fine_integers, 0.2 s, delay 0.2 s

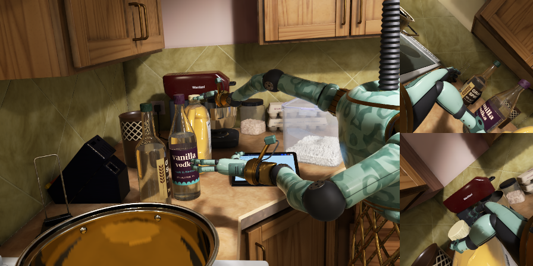R 478 -655 1197, 92 -38 -11, -38 -92 -1, 38, tips 13 5 105, 13 74 105, 5 36 62. L 455 -121 1120, 31 -95 0, -95 -31 0, 81, tips 13 31 89, 18 -110 90, 4 -110 91. Camera 514 840 1448, -2 -97 -26, -100 4 -7
47770,-65541,119743,21224,-4269,19095,3816,1263,453,10463,1305,7434,10541,525,3624,6190,45520,-12084,112032,14332,-10459,14346,8060,1289,3147,8916,1770,-10985,8988,355,-11040,9105

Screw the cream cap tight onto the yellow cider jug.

48266,-65767,119601,22711,-1497,20486,3801,1277,441,10466,1308,7395,10545,526,3626,6157,45485,-12195,112030,14347,-10474,14352,8060,1298,3157,8931,1759,-11007,8932,365,-11075,9162
